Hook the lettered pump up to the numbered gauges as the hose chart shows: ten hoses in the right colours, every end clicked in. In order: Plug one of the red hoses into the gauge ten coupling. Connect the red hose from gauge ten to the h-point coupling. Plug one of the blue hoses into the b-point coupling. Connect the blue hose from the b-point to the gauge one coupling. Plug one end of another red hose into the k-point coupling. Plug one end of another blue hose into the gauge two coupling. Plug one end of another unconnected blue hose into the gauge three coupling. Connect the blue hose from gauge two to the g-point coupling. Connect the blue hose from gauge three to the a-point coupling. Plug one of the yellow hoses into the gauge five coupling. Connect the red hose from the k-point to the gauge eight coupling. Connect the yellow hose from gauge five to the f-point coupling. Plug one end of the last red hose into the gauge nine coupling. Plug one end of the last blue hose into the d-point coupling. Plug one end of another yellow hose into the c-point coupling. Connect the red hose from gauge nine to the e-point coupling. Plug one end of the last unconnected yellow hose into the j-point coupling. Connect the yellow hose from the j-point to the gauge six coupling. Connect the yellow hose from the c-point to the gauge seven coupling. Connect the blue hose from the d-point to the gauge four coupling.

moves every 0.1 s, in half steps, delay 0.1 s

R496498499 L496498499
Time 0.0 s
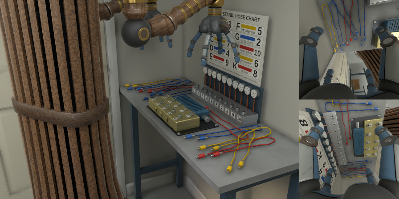C523 R570589590500600500413500550196t500390679i609500679m500609679r391500679e488550533 L503590675500600500587500450195t500610679i610500679m500390679r390500679e418543619

R488498500t500506500i494500500m500494500r506500500 L494498499500504500500
R474498501t500512500i489500500m500489500r511500500 L492498497500512500500
R466498503t500511500i489500500m500489500r511500500 L485500496500522500500
R468498502t500509500i489500500m500489500r511500500 L481500494500528500500
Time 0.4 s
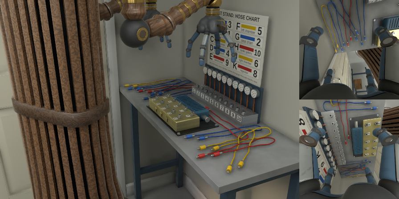C523 R566589590500600500413500550182t500399679i601500679m500601679r399500679e486550532 L502590675500600500583500445195t500610679i610500679m500390679r390500679e418543619

R478498501t500506500i489500500m500489500r511500500 L479498495500530500500
Rt500505500i489500500m500489500r511500500 L479500495500532500500
R496498501t500505500i489500500m500489500r511500500 L479500495500534500500
Rt500507500i489500500m500489500r511500500 L481500494500534500500
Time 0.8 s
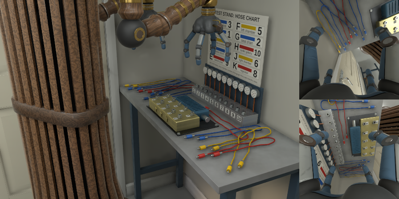C523 R563589590500600500413500550161t500408679i588500679m500588679r412500679e484550530 L498590674500600500567500426195t500610679i610500679m500390679r390500679e415545618

Rt500508500i489500500m500489500r511500500 L479500495500532500500
Rt500508500i489500500m500489500r511500500 L477500495500532500500
Rt500508500i489500500m500489500r511500500 L479498493500534500500
Rt500509500i489500500m500489500r511500500 L479500493500534500500
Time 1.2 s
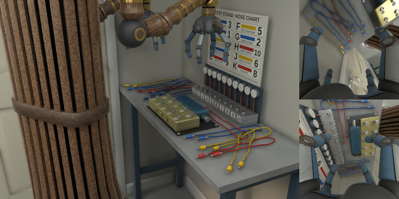C523 R563589590500600500413500550139t500417679i575500679m500575679r425500679e484550530 L494591673500600500546500411195t500610679i610500679m500390679r390500679e411546616

Rt500509500i488500500m500488500r512500500 L477500495500532500500
Rt500509500i488500500m500488500r512500500 L479500495500532500500
Rt500509500i488500500m500488500r512500500 L479500495500532500500
Rt500511500i487500500m500487500r513500500 L479500495500532500500
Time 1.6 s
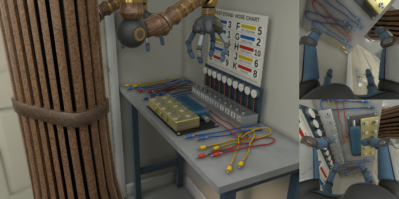C523 R563589590500600500413500550114t500428679i561500679m500561679r439500679e484550530 L490591672500600500521500402195t500610679i610500679m500390679r390500679e408547614

Rt500512500i487500500m500487500r513500500 L479500495500534500500
Rt500512500i487500500m500487500r513500500 L479498495500534500500
Rt500513500i487500500m500487500r513500500 L479498493500530502500
Rt500513499i488500499m500488499r512500499 L481500494500526502500
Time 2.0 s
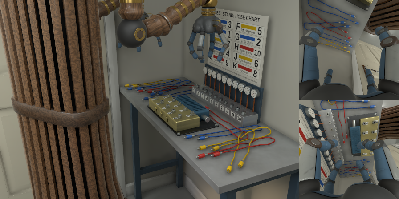C523 R563589590500600500413500550084t500442679i546500679m500546679r454500679e484550530 L486591671501600500495500400195t500610679i610500679m500390679r390500679e404548612

Rt500513499i494500499m500494499r506500499 L485500496500520500500
Rt500513500i495500500m500495500r505500500 L490500497498514500500
Rt500511500 L494500497500508500500
Rt500506498i487500496m500487496r513500496
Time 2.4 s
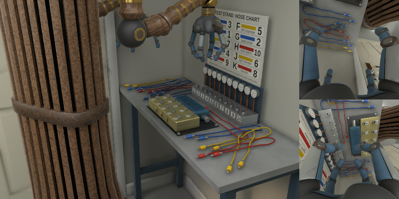C523 R563589590500600500413500550059t500459679i537500679m500537679r463500679e484550530 L483591671500600500480500402195t500610679i610500679m500390679r390500679e402548611

Rt500502500i499500500m500499500r501500500 L498498498500500500500
Rt500501500
Rt500501501
hold
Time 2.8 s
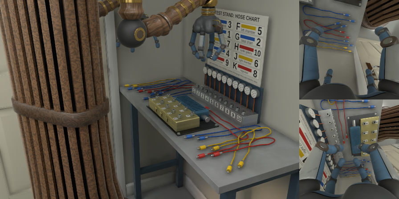C523 R563589590500600500413500550052t500463678i534500679m500534679r466500679e484550530 L483591670500600500480500402195t500610679i610500679m500390679r390500679e402548611

hold
R496498499 L494498499
hold
R496498499
hold
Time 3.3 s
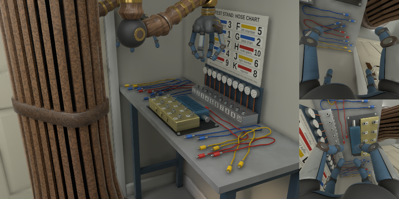C523 R563589590500600500413500550052t500464679i536500679m500536679r464500679e484550530 L483591671500600500480500402195t500610679i610500679m500390679r390500679e402548610

hold
B500500499
L498498498 B500500492
B500499481
B500499468
B500499457
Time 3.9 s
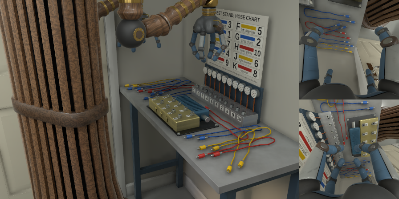C523 R564589587500600500415500552052t500464679i536500679m500536679r464500679e483550528 L486591669500600500477500403195t500610679i610500679m500390679r390500679e404548611

B500499447
B501498439
B501498432
B500498428
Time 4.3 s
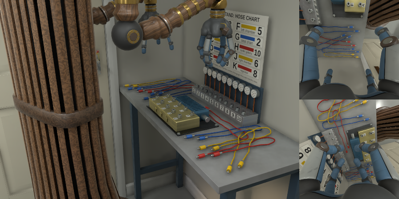C523 R568589564500600500424500565052t500464679i536500679m500536679r464500679e480550519 L505591658500600500462500407195t500610679i610500679m500390679r390500679e415548614

B500498426
B501498426
B501498429
B500498434
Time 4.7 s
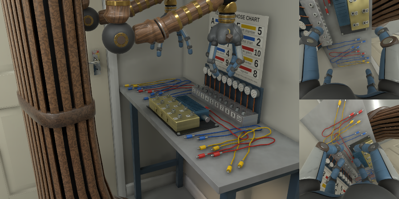C523 R569589532500600500441500580052t500464679i536500679m500536679r464500679e473550508 L529591637500600500442500418195t500610679i610500679m500390679r390500679e431548615

B500498441
B500498451
B500499462
B500499473
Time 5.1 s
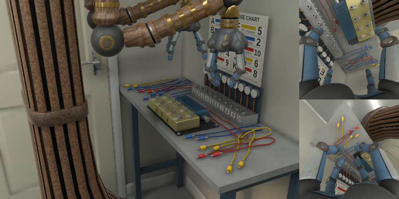C523 R565589506500600500456500590052t500464679i536500679m500536679r464500679e465550500 L544591617500600500428500430195t500610679i610500679m500390679r390500679e443548613

B500499485
hold
hold
hold
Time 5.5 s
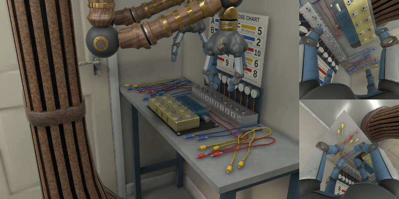C523 R562589499500600500461500592052t500464679i536500679m500536679r464500679e463550498 L548591610500600500425500434195t500610679i610500679m500390679r390500679e447548612

hold
hold
hold
R498508500e504510499 L498508500e504508501
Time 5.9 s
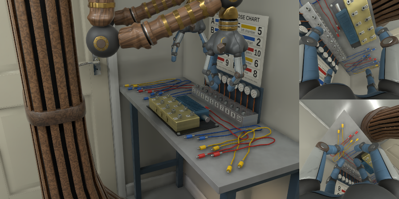C523 R562589499500600500461500592052t500464679i536500679m500536679r464500679e463550498 L548591611500600500425500434195t500610679i610500679m500390679r390500679e447548612

R496524501e504526499 L498524500e504524501
R496538503e502538502 L496538503e502538500
R498546502e500542502 L496546503e500542500
R498550500e500542500 L498550500e500542500
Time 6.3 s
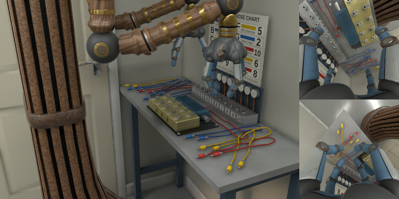C523 R562595499500600500461500592052t500464679i536500679m500536679r464500679e463555498 L548598611500600500425500434195t500610679i610500679m500390679r390500679e447553612

R496544501e502542500 L498544500e502540500
R496536501e502540500 L496538501e502540500
R496534501e504540499 L496536501e502540502
R496530501e506542501 L496530501e504540501
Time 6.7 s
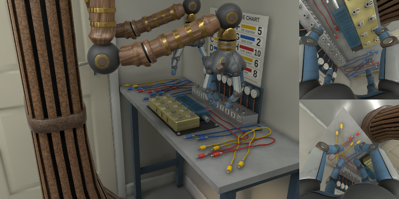C523 R562605499500600500461500592052t500464679i536500679m500536679r464500679e462564498 L548608611500600500425500434195t500610679i610500679m500390679r390500679e446562612

R498516500e508530501 L498516500e506528501
L498502500
hold
hold
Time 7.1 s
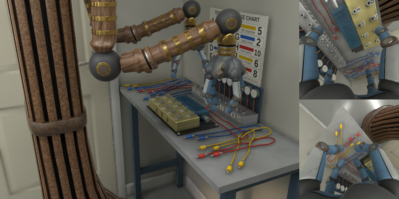C523 R562609499500600500461500592052t500464679i536500679m500536679r464500679e463570498 L548611611500600500425500434195t500610679i610500679m500390679r390500679e447569612

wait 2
Li503500499r497500499
Li514500494r486500494
Li519500491r481500491
Li524500487r476500487
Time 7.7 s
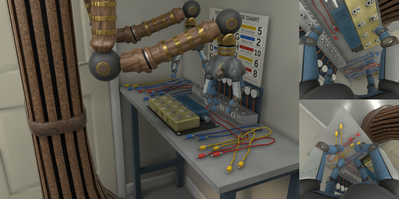C523 R562609499500600500461500592052t500464679i536500679m500536679r464500679e463570498 L548611611500600500425500434195t500610679i614500677m500390679r386500678e447568612

Li518500489r482500489
Li516500489r484500489
Li511500491r489500491
hold
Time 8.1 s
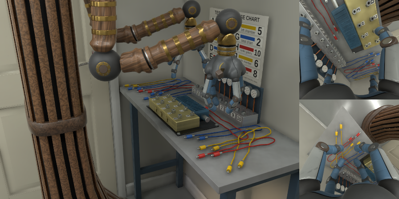C523 R562609499500600500461500592052t500464679i536500679m500536679r464500679e463570498 L548611611500600500425500434195t500610679i639500664m500390679r361500664e447568612

Lt500498500m500503500
Lt500493502i503500497m500511503r497500497
Lt500471508m500519505
Lt500471507m500519504
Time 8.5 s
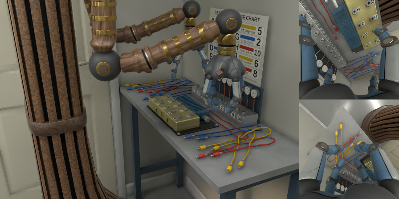C523 R562609499500600500461500592052t500464679i536500679m500536679r464500679e463570498 L548611611500600500425500434194t500607679i642500661m500394679r358500661e447568612

Lt500471506m500519504
Lt500470502m500519502
Lt500471500m500516502
Lt500478498m500515501
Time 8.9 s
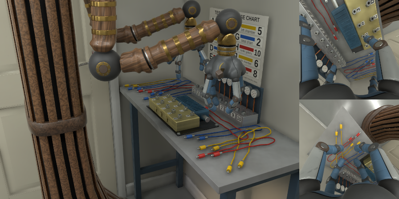C523 R562609499500600500461500592052t500464679i536500679m500536679r464500679e463570498 L548611611500600500425500434134t500571688i642500661m500417685r358500661e447568612

Lt500486497m500513502
Lt500488495m500513501
Lt500488495m500513501
Lt500490494m500514500
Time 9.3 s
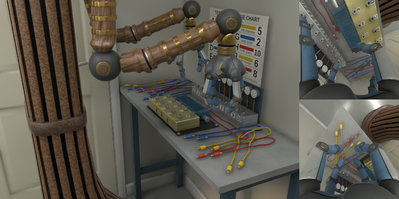C523 R562609499500600500461500592052t500464679i536500679m500536679r464500679e463570498 L548611611500600500425500434091t500545685i642500661m500434686r358500661e447568612

Lm500514500
Lt500502497m500513496
R495496509504502499500 L499502506504502501500t500504491m500515483
R492492517508506497500 L502506512509502505500t500499487m500516477
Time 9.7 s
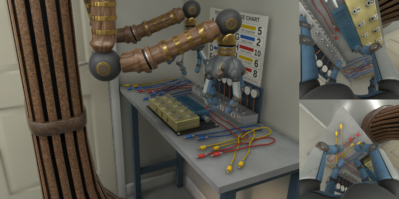C523 R562609499500600500461500592052t500464679i536500679m500536679r464500679e463570498 L548611611500600500425500434066t500536679i642500661m500450686r358500661e447568612

R491490525510510499500 L506510515511504507500t500495486
R492488529512512500500 L507514519513504506500t500491492m500507491
R490486534516514500500 L507516521515506508500t500493497m500509498
R489486538518514502500 L507516523517508510500t500495499m500512499
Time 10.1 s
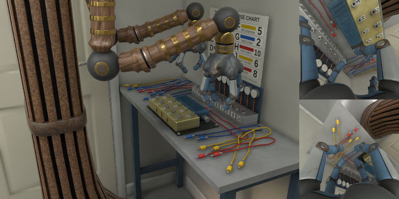C523 R561607504501600507467493594052t500464679i536500679m500536679r464500679e462570498 L549613614496600508423502436046t500533664i642500661m500467664r358500661e450568612

R489486540521514503500 L509516525519506510500t500497500m500512500
R489484540521516503500 L507518525520506511500t500497500m500506500
R489484540521518503500 L509518525520506513500t500497500m500504500
R489486540523518503500 L509518525520506513500t500496500
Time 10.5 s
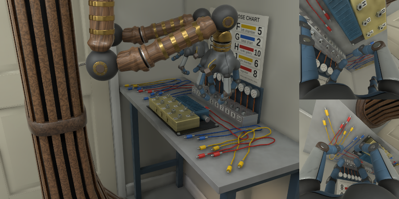C523 R560604513501598521479479596052t500464679i536500679m500536679r464500679e460570499 L551617620488597523419504441028t500527663i642500661m500479663r358500661e457566612

R489486542525518505500 L510520527520506513500t500494500
R487484542525516505500 L507524525518506514500
R487484540523516507500 L507530521516504516500t500499499m500502499
R489486540522516511500 L506536517514502516500t500498500i505500496m500500499r495500496
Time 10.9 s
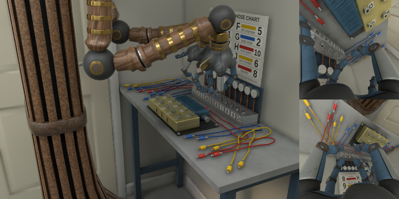C523 R558600523502593538493462592052t500464679i536500679m500536679r464500679e458569500 L554622626479590537416503445020t500521663i642500661m500481663r358500661e465563613

R491486540522514515500 L504536512510502511500t500498500
R489486542522512515500 L501532506
R489486542520512515500 L498524502i501500499m500500501r499500499
R487486542520510517500 L496518501
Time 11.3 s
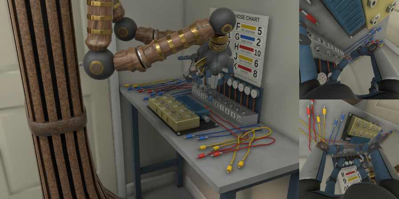C523 R556597533499585552508448585052t500464679i536500679m500536679r464500679e458570501 L555630629471585545416500446018t500519663i646500658m500481662r354500658e472560612

R487484542519510520500 L496512501
R489486542519510520500 L498506500500500500500
R491486542519508518500 L498502500
R491486540517508518500
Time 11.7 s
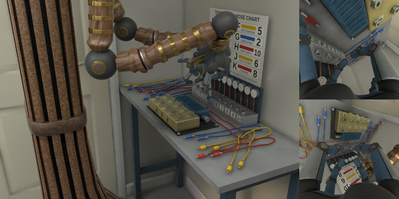C523 R554594542492576564523438575052t500464679i536500679m500536679r464500679e460570501 L555633629471585545416500446018t500519663i646500658m500481663r354500658e472560612

R489486540517508518500
R489486542516508516500
R489486542514508516500
R489488538514508514500
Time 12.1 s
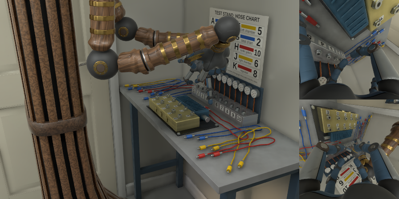C523 R553591552487566574536434566052t500464679i536500679m500536679r464500679e461570502 L555634629471585545416500446018t500519663i646500658m500481663r354500658e472560612

R490488532512506513500
R492490529512506511500
R493492523509506507500
R494494517507506505500
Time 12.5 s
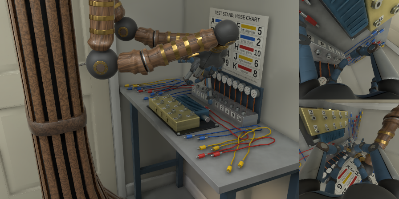C523 R551588560484557580546432557052t500464679i536500679m500536679r464500679e460570502 L555634629471585545416500446018t500519663i646500658m500481663r354500658e472560612

R495494511
hold
R496498503502500500500
hold
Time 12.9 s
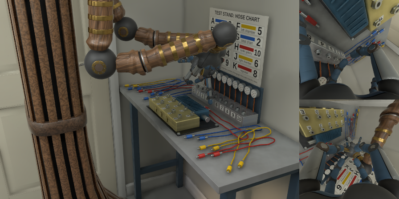C523 R551587562485555583549432554052t500464679i536500679m500536679r464500679e459570502 L555633629471585545416500446018t500519663i646500658m500481663r354500658e472560612

hold
L496510503
L496524503
L496530503
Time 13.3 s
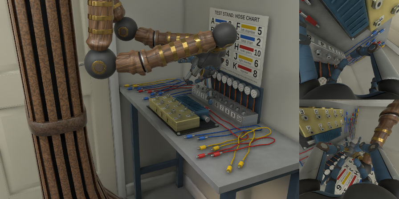C523 R551587562485554583549431553052t500464679i536500679m500536679r464500679e459570503 L555635629471585545416500446018t500519663i646500658m500481663r354500658e472560612

L496526503
L495518505
L491512507
L484506516
